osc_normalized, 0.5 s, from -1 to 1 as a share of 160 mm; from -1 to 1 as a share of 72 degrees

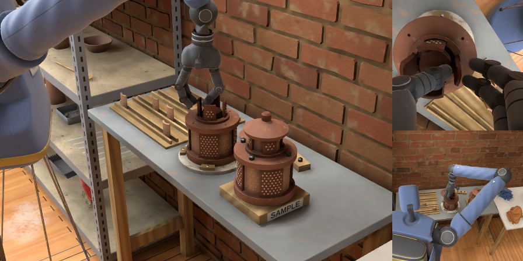R 614 -140 186, -7 4 -100, -93 37 7, 20, tips 0 -20 176, 15 26 178, -15 18 178. Base. Camera 332 -1576 826, 16 88 -45, 98 -20 -3

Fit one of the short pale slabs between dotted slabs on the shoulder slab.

[0.003, 0.003, 0.137, 0.001, 0.001, 0.003, 0.67, 0.000, 0.000, 0.000, 0.000, 0.047, 0.000, 0.000, 0.000, 0.000, 0.000, 0.000, 0.000]
